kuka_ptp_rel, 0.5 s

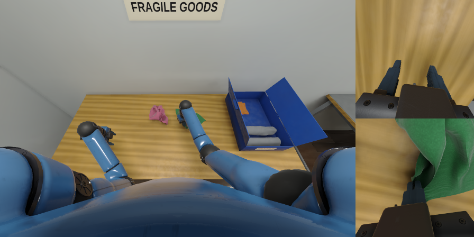R joints -20 24 71 0 -95 -5, 550 -48 31, 0 0 -100, 41 -91 0, 3. L joints 37 1 116 6 -109 -125, 392 423 112, 18 0 -98, -98 0 -18, 54. Torso joints 718. Base. Head 0 58. Camera 99 0 830, 53 0 -85, 0 -100 0

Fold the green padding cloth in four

R: PTP_REL {A1 -0.52, A2 -6.44, A3 10.89, A4 -0.08, A5 -4.72, A6 -15.91}
R: GRIP(0.0)
